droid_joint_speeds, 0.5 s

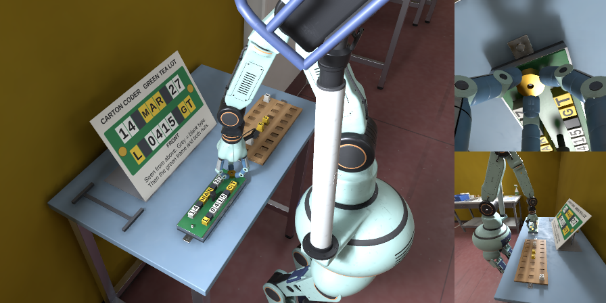R joints -24 16 138 -9 20 -107, 277 131 46, 0 0 -100, -76 65 0, 21, tips 0 -18 146, 16 9 146, -16 11 146. Torso joints 283. Base. Camera -329 809 1049, 48 -52 -71, -74 -68 0

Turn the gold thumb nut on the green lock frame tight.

[-0.01, 0.00, 0.00, -0.03, 0.00, 2.18, 0.96, 0.000, 0.000, 0.000, 0.000, 0.000, 0.000, 0.000, 0.000, 0.000, 0.000, 0.000, 0.000, 0.000]
